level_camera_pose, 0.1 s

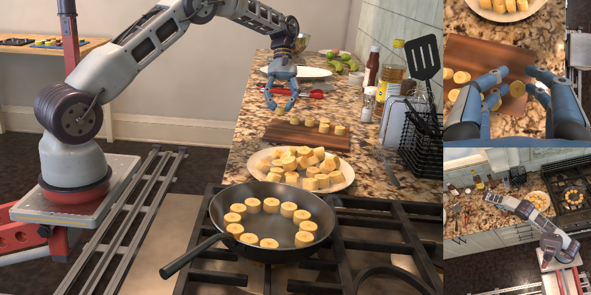R 201 391 1249, -3 87 -50, -100 -1 4, 26, tips 18 -21 147, 18 21 147, -18 22 147, -18 -22 147. Base. Camera 1398, 1 40 92, 100 -3 0
R550598562497587450400499504026t500500500i500500500m500500500r500500500 B500500500

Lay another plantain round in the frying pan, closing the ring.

R549592552497586450400501508026m500497499r500502499
